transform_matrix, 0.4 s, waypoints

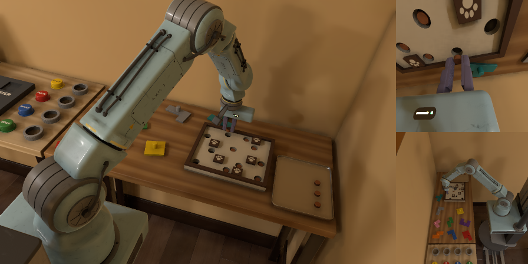R 587 -217 53, 1 1 -100, 2 100 1, 15. Base. Camera -249 -307 726, 74 16 -65, 28 -96 7
matrix: -1.000 0.022 0.007 0.587 0.022 1.000 0.010 -0.217 -0.006 0.011 -1.000 0.053; gripper: 0.015
base: 0.000 0.000 0.000

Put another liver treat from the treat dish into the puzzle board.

matrix: -1.000 0.023 0.006 0.585 0.023 1.000 0.010 -0.218 -0.006 0.010 -1.000 0.037; gripper: 0.010
